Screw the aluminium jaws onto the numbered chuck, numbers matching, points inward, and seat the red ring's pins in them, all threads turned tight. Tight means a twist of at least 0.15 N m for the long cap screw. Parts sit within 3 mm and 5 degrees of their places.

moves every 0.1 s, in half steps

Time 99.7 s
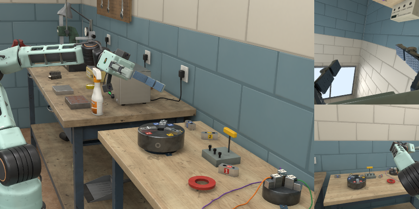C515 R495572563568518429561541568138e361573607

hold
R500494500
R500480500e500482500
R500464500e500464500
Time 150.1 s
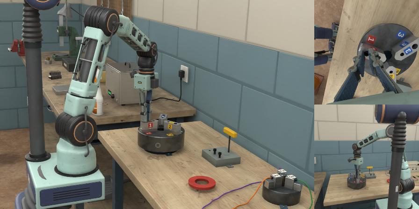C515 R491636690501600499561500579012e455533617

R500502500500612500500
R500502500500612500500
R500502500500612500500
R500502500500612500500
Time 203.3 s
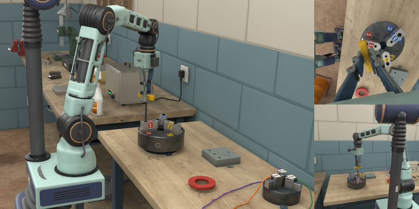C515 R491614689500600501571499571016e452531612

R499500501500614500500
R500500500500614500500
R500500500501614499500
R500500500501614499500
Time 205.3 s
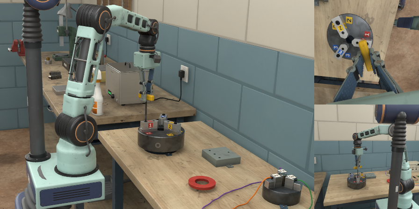C515 R491614690500600500431500427017e449531614

R500500500500498500500
hold
hold
R500486500
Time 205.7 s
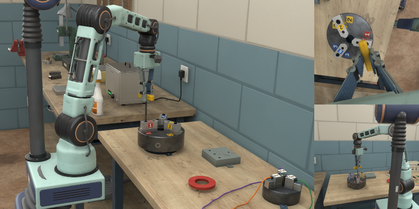C515 R491614690500600500432500427017e449531614

R501472499500494500500
R507470499500466500500
R516476499500434500500
R523488498500410500500
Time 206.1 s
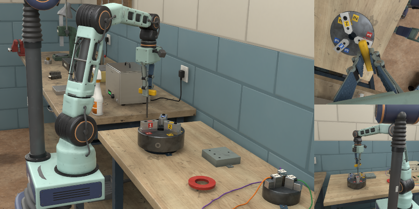C515 R493608690500600500453500412017e450531613

R527496497500398500500
R529500496500392500500
R527500494500392500500
R526500496500390500500
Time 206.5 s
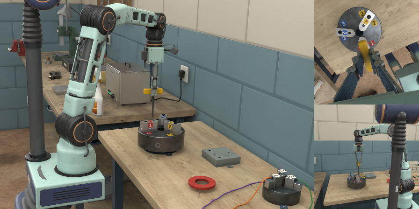C515 R499608689500600500531500405017e453532614

R527500497500390500500
R527500497500390500500
R527500494500390500500
R529500496500388500500
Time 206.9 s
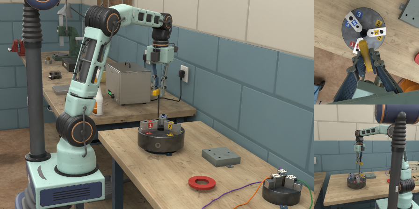C515 R505608688500600500592500460017e457533615

R527500497500390500500
R527500497500390500500
R529500496500390500500
R527500497500392500500
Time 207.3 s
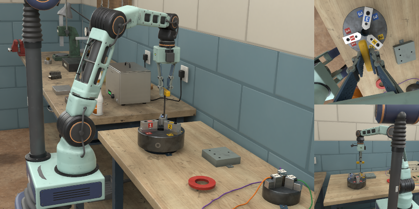C515 R511608687500600500591500541017e462534615

R526500496500390500500
R526500496500390500500
R526500496500390500500
R529500496500390500500
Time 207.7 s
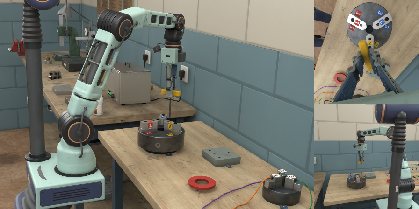C515 R517608686500600500530500595017e467536614

R527502497501394501500e534512490
R523506498501410501500
R519510497500432500500
R507508499501464499500
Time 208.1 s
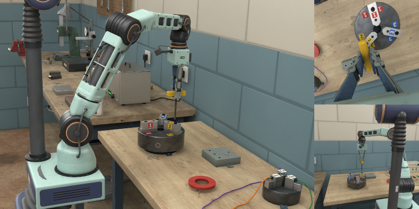C515 R522609686500600500464500593017e473538613

R501502499501488499500
R499498499500498500500
hold
R500502500500502500500
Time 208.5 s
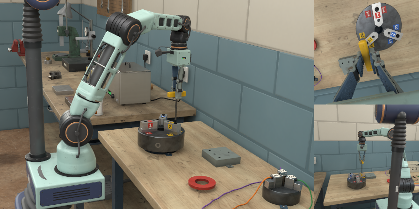C515 R522610686500600500459500591017e473538613

R500506500500512500500
R499512499500520500500
R499516501500514500500
R500512500500512500500
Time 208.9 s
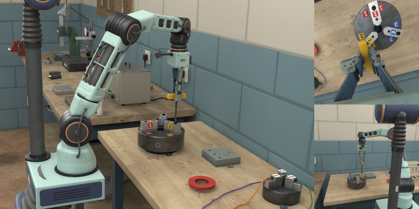C515 R522612686500600500468500595017e473538613

R500508500500546500500
R500504500500588500500
R500500500500608500500
R500500500500608500500
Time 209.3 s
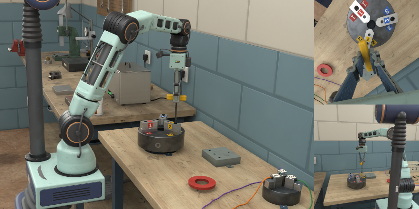C515 R522613685500600500523500597016e471538614

R499500499500610500500
R497500500500610500500
R499500501500610500500
R499500501499610501500
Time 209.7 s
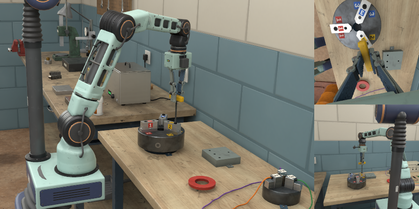C515 R522613685501600501588499548016e468537616

R500500500500610500500
R499500499500612500500
R499500499500610500500
R497500500500608500500
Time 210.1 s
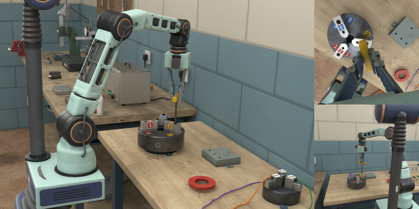C515 R522613685501600501594500467016e465536618

R497500500500610500500
R499500501501610501500
R499500501501610501500
R499500501500610500500
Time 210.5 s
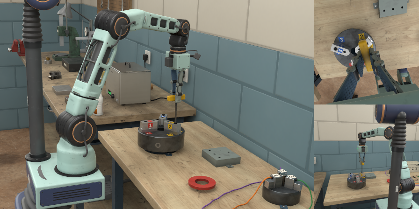C515 R522613685501600501538500407016e463536619

R499500501500610500500
R499500501501612501500
R499500501501610501500
R499500501501608501500
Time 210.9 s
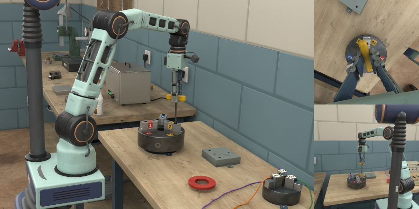C515 R522613685501600500456501410016e462536621

R499500501501610501500
R499500501500610500500
R499500501500610500500
R499500501501608501500
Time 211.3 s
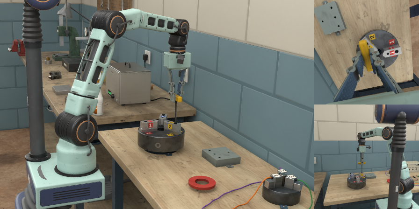C515 R522613686502600500404501473016e460536623

R500500500501610501500
R499498501501604501500
R499494501500564500500
R499488501500514500500
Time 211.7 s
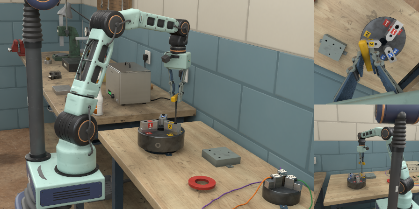C515 R522613686501600500408501540017e459536624

R500488500501454501500
R500496497501406501500
R500500497500386500500
R500500500500384500500
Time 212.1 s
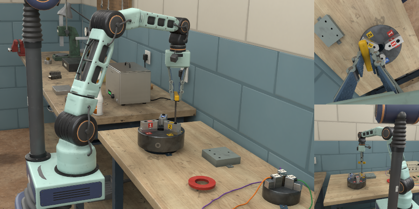C515 R522612686501600501401501483016e460536623

R500500500500384500500
R501500499500382500500
R500500497500382500500
R499500499500384500500
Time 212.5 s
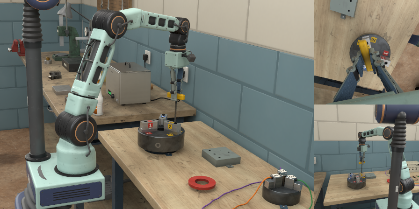C515 R522612685501600501451501413016e461536621

R500500500500384500500
R500498500500384500500
R501500499500382500500
R501500499500382500500
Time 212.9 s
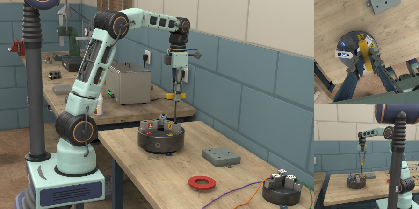C515 R522611685501600501537501407016e463536619

R500500500500382500500
R500500500500384500500
R500500500500384500500e517504490
R501498501500384500500
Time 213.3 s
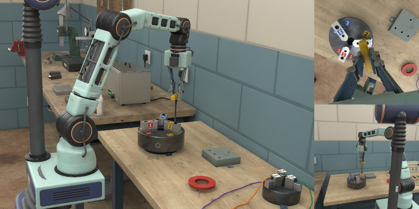C515 R522612685500600501595500470016e465536618

R503498500500382500500
R500500500500384500500
R500502500500384500500
R500500500500382500500
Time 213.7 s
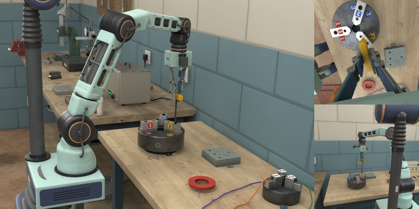C515 R522612685500600501583500556016e468537616

R500500500500382500500
R500500500500382500500
R500500500500382500500
R501500501500392500500
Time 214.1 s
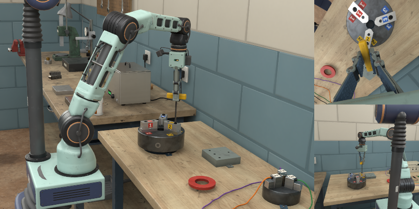C515 R522612685500600500508500600016e471538614

R500502500500432500500
R500506500500476500500
R500508500
R500508500
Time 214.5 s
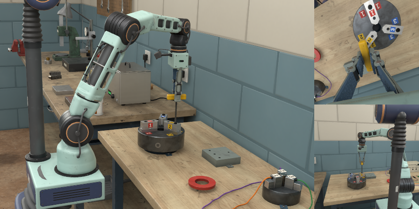C515 R522613686500600500478500597017e472538614

hold
hold
hold
R500500500500546500500
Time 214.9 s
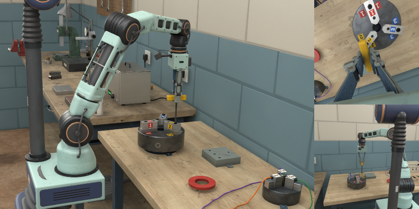C515 R522613686500600500483500599016e472538613

R500500500500590500500
R499500499500604500500
R499500499500608500500
R499500499499608501500
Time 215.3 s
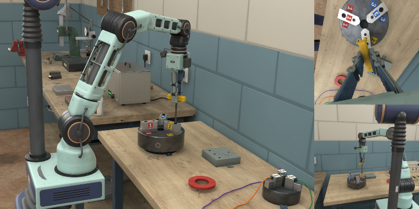C515 R522613685500600501559499581016e469537615

R499500501499608501500
R497500500499608501500
R497500500500608500500
R497500500500608500500
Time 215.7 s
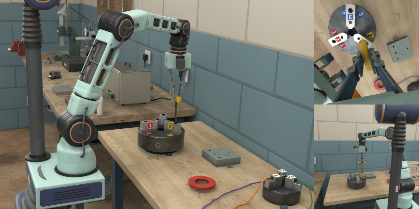C515 R522613685501600501599499512016e467536617

R497500500499608501500
R497500500500608503500
R499500499501608501500
R497500500500610500500
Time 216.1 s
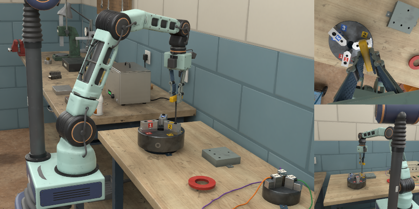C515 R522613685501600501576500435016e464536618

R499500501499608501500
R499500501499608501500
R497500500501608501500
R497500500500608500500
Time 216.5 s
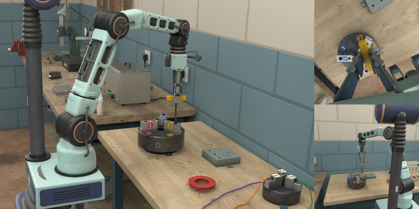C515 R522613685501600501503501400016e463536620

R499500501500606500500
R499500501500608500500
R500500500501610501500
R500500500501608501500
